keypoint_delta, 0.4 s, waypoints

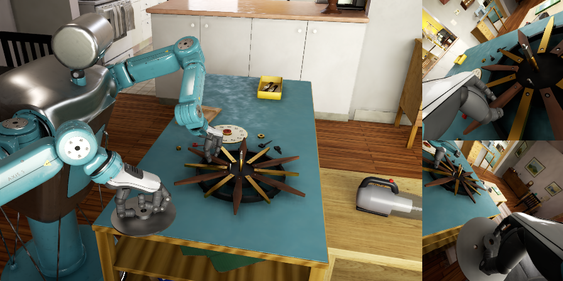R -133 492 591, 0 100 0, 97 0 23, 20, tips 17 22 107, 18 69 108, 6 45 62. L 13 623 1063, 0 100 1, -61 1 -79, 10, tips 15 -29 124, 15 -62 125, 7 -45 62. Base. Camera 655, 1 47 88, 100 -1 0

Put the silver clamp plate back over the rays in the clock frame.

R500499500515501504485501497t500511496i501487494m500499500 L499501500499501496504500503t500502500i500499500m500500500
